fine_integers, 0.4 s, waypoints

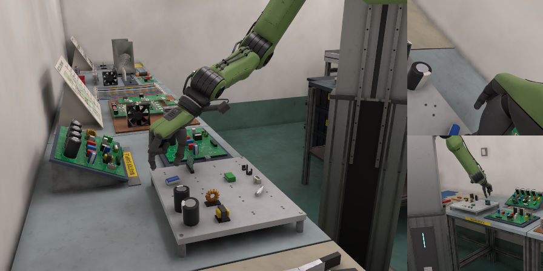R 497 -450 59, 5 -15 -99, 84 -53 12, 30, tips 15 15 124, 15 78 125, 6 43 74, -10 40 66. Base. Camera 1205 -19 414, -86 -40 -33, -41 91 -2
49711,-45042,5915,26191,14385,-376,3044,1475,1528,12433,1461,7811,12536,624,4333,7377,-992,3997,6594,0,0,0

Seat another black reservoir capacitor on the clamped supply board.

58868,-35407,8456,24436,18078,-1856,2984,1483,1503,12433,1454,7829,12536,625,4323,7342,-990,3997,6604,-3,-1,0
